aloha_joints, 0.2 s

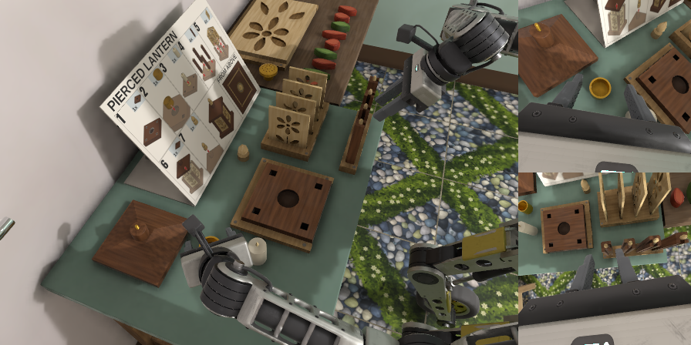R joints 65 42 -53 137 -125 110 72, 403 -147 205, 54 2 -84, 5 -100 0, 36. L joints 50 20 -20 57 -116 69 -49, 659 178 76, 46 -58 -67, -78 -62 1, 70. Torso joints 367. Base. Camera 451 463 746, 20 -56 -80, -95 -31 -2
[0.871, 0.344, -0.352, 0.995, -2.027, 1.205, -0.856, 0.64, 1.126, 0.728, -0.926, 2.384, -2.174, 1.925, 1.249, 0.33, 0.367, 0.000, 0.000, 0.000]

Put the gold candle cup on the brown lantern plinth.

[0.870, 0.344, -0.354, 0.997, -2.031, 1.199, -0.853, 0.64, 1.127, 0.729, -0.927, 2.382, -2.168, 1.920, 1.248, 0.33, 0.367, 0.000, 0.000, 0.000]
